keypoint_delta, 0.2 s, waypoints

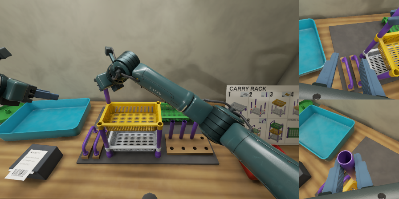R -187 264 458, -59 63 51, 66 0 75, 19. L -343 243 360, 31 68 67, 91 0 -42, 37. Base. Head 0 36. Camera 1351, 0 59 81, 100 0 0

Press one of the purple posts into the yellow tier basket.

R500501501506503506494503492 L500500501 B500500500 E500500
